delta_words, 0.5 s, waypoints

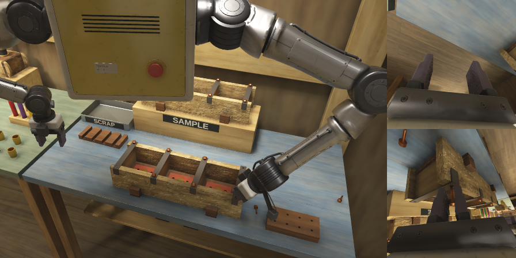R 169 748 661, -34 86 37, -74 0 -67, 14. L -487 698 843, 0 100 0, 100 0 0, 61. Base. Camera 888, 1 60 80, 100 -2 0

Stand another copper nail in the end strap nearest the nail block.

R down 12 near 1 ccw 1 close 14 L up 1 near 1 B500500500
